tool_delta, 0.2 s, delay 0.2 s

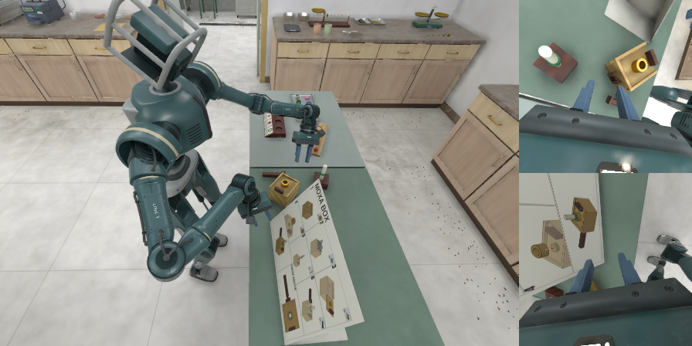R 28 786 482, 31 95 -3, -92 30 -24, 44. L 207 757 775, -10 86 -51, -95 -23 -19, 40. Base. Camera 894, 2 74 67, 100 -2 0

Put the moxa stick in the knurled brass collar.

R500500500500500500500 L517467490523493476500 B500500500
